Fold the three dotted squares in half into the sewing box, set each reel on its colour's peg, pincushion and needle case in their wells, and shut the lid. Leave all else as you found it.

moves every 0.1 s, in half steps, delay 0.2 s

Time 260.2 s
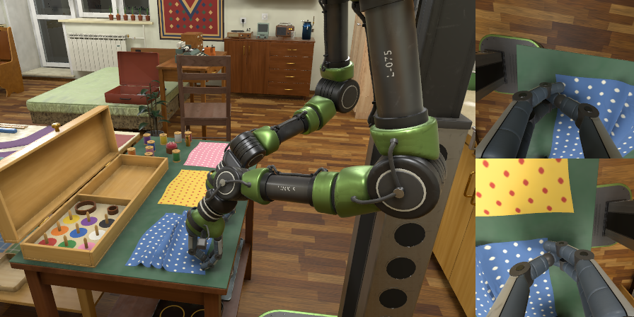C524 R491646471501600500599499487000t500506640i512492642m488495642e575564515 L483646422501600500400501510000t500492639i512505642m488508642e568561375

R496484500t500479505i500521504m500519504 L498486500t500522506i500481504m500481504
R492492501t500486505i500514505m500513505 L494492501t500515506i500487505m500486505
R484496502t500478505i500522505m500521505 L488498501t500523505i500479505m500479505
R476500503t500483505i500517506m500515505 L482500504t500517506i500485506m500484506
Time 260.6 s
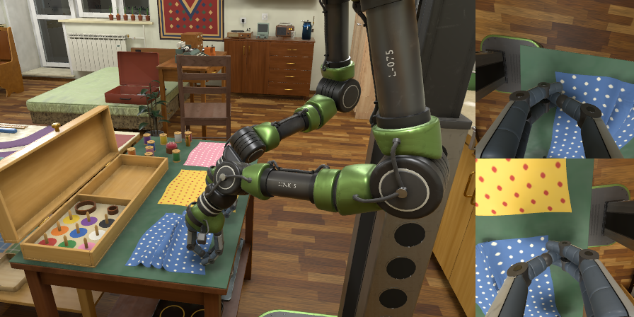C524 R490643471501600500599499487000t500503640i512496641m488498642e576563515 L483643422501600500400501510000t500496639i512503641m488505641e568561375

R470500504t500475506i500524507m500523506 L476502503t500526506i500476506m500477506
R466502504t500481507i500519508m500517507 L472502503t500519506i500482507m500481507
R462502505t500473507i500525508m500525507 L470500504t500527507i500474508m500472508
R460502505t500486504i500516505m500509502 L470500504t500520507i500483507m500478509
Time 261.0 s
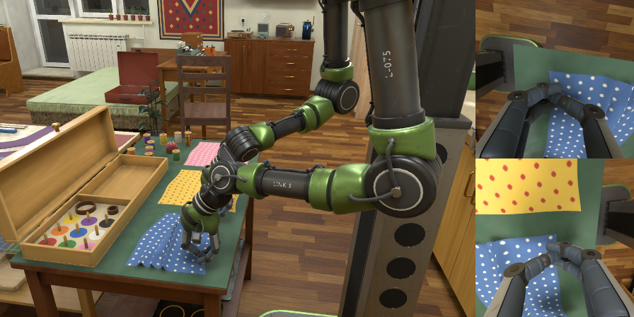C524 R485643471501600500599499487000t500495640i512502642m488509645e573564512 L479643423501600500400501510000t500499637i512500641m488505639e566562377

R462500505t500489501i500513501m500510500 L472500503t500523505i500485502m500475506
R466500504t500496500i500506500m500504499 L474502503t500507501i500495500m500491501
R472500505t500495501i500506500m500505500 L478500505t500507501i500494500m500492500
R478500503t500498500 L482500504i500497500
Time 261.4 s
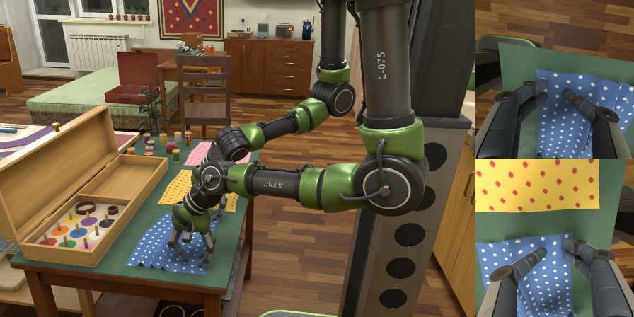C524 R479643472501600500599499487029t500476645i512522647m488522647e569565509 L474643423501600500400501510028t500524645i512478647m488479647e563563380

R488500503
Rm500501500 Lt500501500m500499499
Ri500500499 Li500500499
Rm500500499 Lt500499500
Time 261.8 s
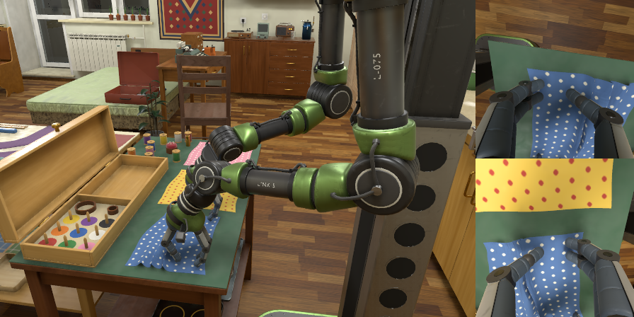C524 R476643473501600500599499487033t500474645i512524647m488524647e568566508 L472643424501600500400501510034t500526645i512476647m488475647e561564382

hold
Lm500501500
R500502500 L500500500
R500504500 L500504500
R500508500 L500508500
R502510500 L502512500
R502512500 L502512500
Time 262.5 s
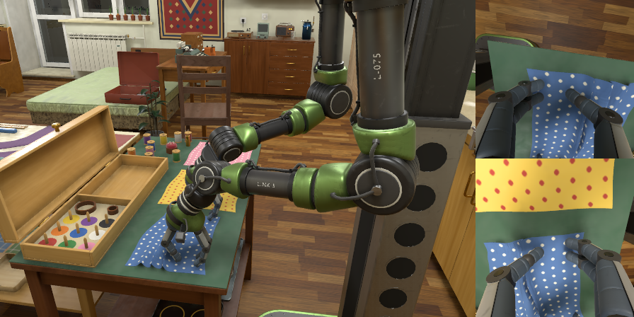C524 R476644473501600500599499487033t500474645i512524647m488524646e567566507 L472644424501600500400501510032t500525645i512476647m488476647e561564382

R502512500 L502510500
L502508500
R502506500i500499500
Rt500505499i500495499m500496499
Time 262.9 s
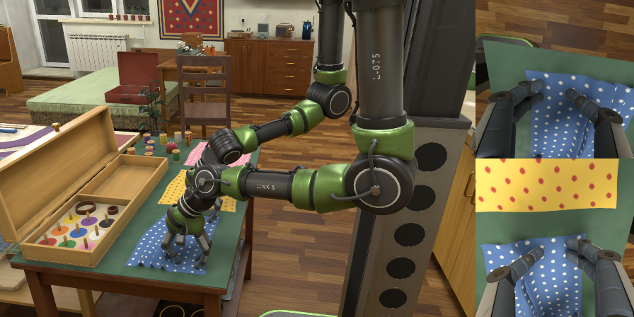C524 R476645473501600500599499487033t500475645i512524646m488524646e567566507 L472645424501600500400501510032t500525645i512476646m488476647e561564382

Rt500511497i500491498m500491498
Rt500515495i500488497m500488497
Rt500512497m500491498
Rt500492503i500503501m500507502 Lt500499501
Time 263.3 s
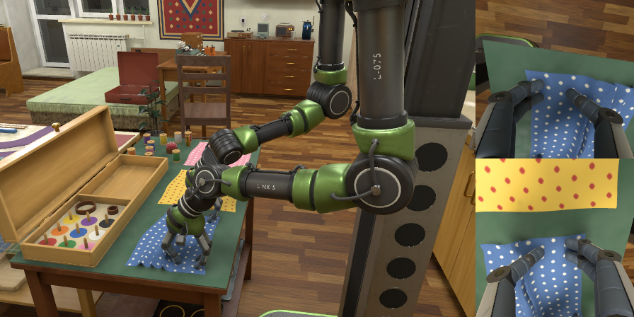C524 R476646473501600500599499487024t500480643i512523646m488519645e567566507 L472645424500600500400500510032t500525645i512476646m488476646e561564382

Ri500508503
R506502499i500511504 L506506499
R514502498t500493502i500510503m500508502 L510506499
R520504500t500494502m500507502 L516506498i500501500
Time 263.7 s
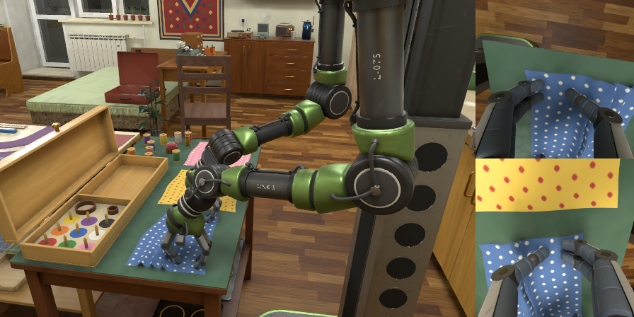C524 R476646472500600500599500487020t500481644i512519645m488518645e567566507 L471645424500600500400500510032t500525645i512476646m488476647e561564382

R524504499t500494501i500510502m500507502 L520506498i500501501
R528506499t500496501i500509502 L526506497m500499500
R532506498i500508501m500505501 L528506497i500499500
R534506498 L532506496t500496499i500499500
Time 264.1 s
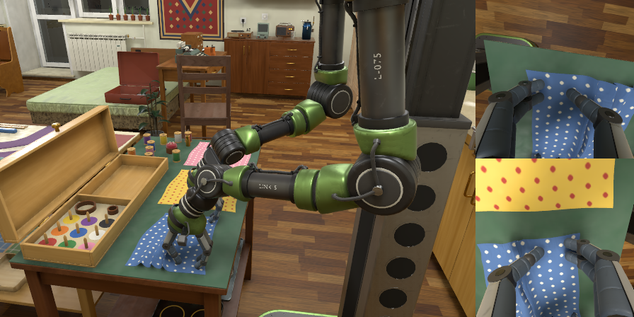C524 R478645472500600500599500487033t500473646i512523646m488523646e569565509 L473645424499600500400499510034t500528646i512477647m488477647e562564381

R536506498t500501500i500508502m500505501 L532508494t500495499i500498500
R534506498t500504499 L530508494t500494499
R534506498t500505499i500504501 L528506495t500494499
R530506498t500504499 L528506495t500493498
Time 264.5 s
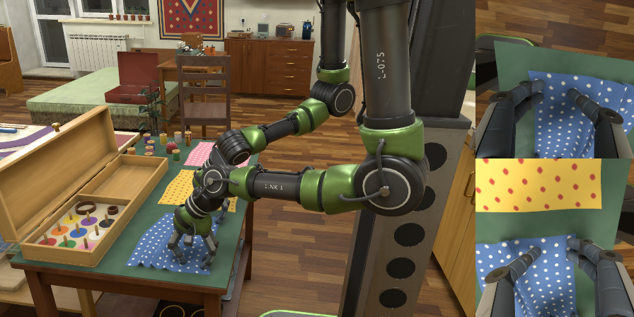C524 R482645471500600500599500487038t500470646i512526647m488525647e571565511 L476645424499600500400499510034t500528646i512477646m488476647e565563378

R528506499m500503501 L526506495i500498500
R524506499i500505502 L522506495
R522506499 L518504496i500496501
hold
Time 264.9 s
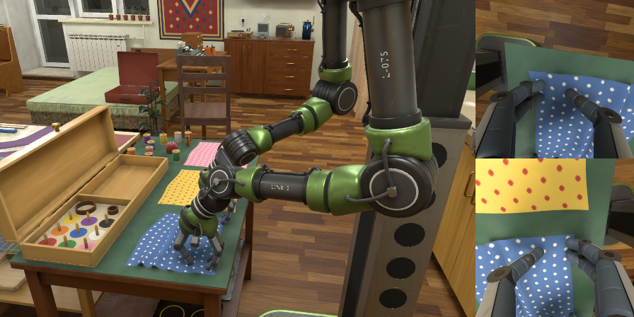C524 R486645471500600500599500487032t500475645i512524646m488524646e573564513 L480645423500600500400500510027t500523645i512479646m488478646e566562377

Lt500499500i500495501m500496501
Ri500508502 L506504499t500500501i500495502
Rm500505502 Lt500501501i500494502m500495502
hold
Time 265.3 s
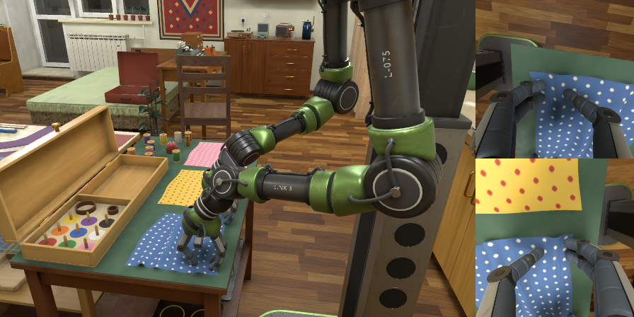C524 R488645471500600500599500487031t500475645i512523647m488523647e574564513 L481645423500600500400500510028t500522645i512477646m488477646e567562376

Ri500509502 Lt500502501
R508506503 L508506499i500494502
R512506502 L510506499t500503501m500495502
R518506502 L512506497m500495501
R522506499m500506501 L516506496t500503500i500494501
R524506499 L518506496t500503500m500495501
R526506499m500507501 L520506496
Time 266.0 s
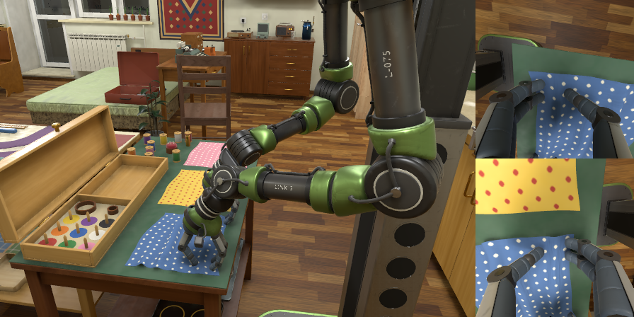C524 R489645471500600500599500487031t500475645i512524647m488523647e574564514 L482645423500600500400500510030t500524646i512477647m488477647e567562376

R528506500 L520506496
R528506500 L520506496t500499500
R528506500i500509502m500506502 L520506496t500499500i500496501
R524506499 L520506496t500496499i500502500m500502500
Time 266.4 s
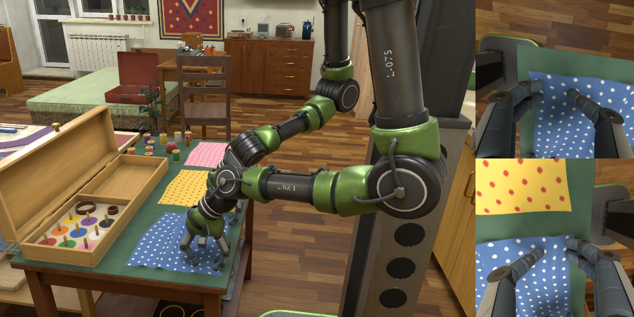C524 R492645470500600500599500487032t500475645i512524647m488524646e576563516 L483645423500600500401500510035t500528646i512475647m488476647e568561374

R522506499 L518506496t500491498i500506499m500506499
R518506500m500505501 Lt500489497i500508498m500508498
R514500502 L510498497
R510492503 L506490497t500496500i500503500m500503500
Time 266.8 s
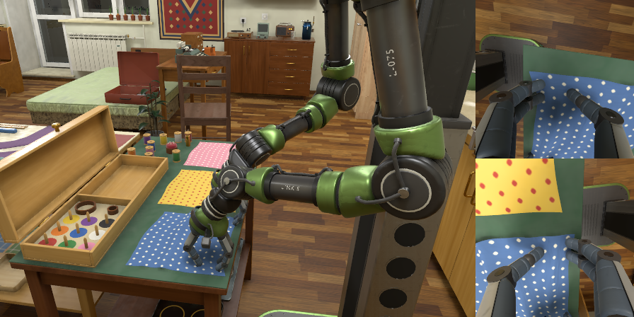C524 R495645470500600500599500487032t500475645i512525647m488524647e577563518 L486645422500600500400500510027t500524645i512479646m488480646e569561373

R506482503i500507501 L504480500t500500501i500500501m500501501
R502474500i500503500m500499500 L502474500t500507502i500493501m500492501
R500478500i500495499m500496499 L502478500i500493501m500492501
Ri500493499
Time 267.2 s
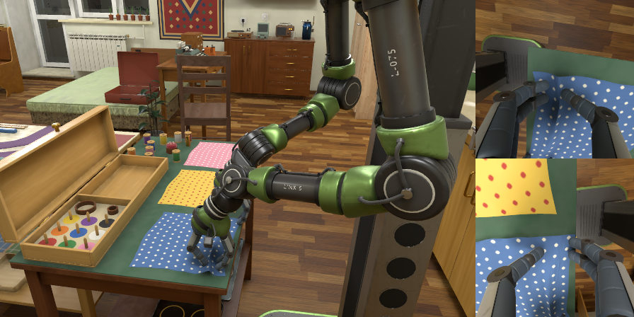C524 R496644470501600500599499487038t500475645i512531648m488529648e577563519 L486644422501600500400501510018t500518644i512483645m488484646e570560372

Rm500497499 L500496500
Ri500496499
hold
hold
